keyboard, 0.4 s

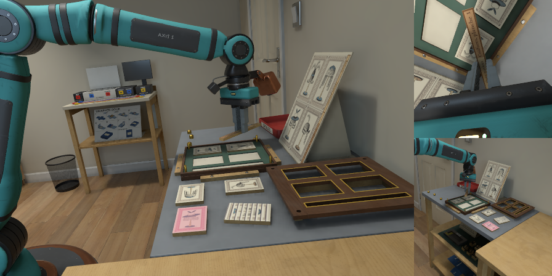R 79 226 831, 0 100 1, -69 -1 72, 15. Camera 293, -3 28 96, 99 11 0

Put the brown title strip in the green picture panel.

> a34 f2 s97 e28 x6
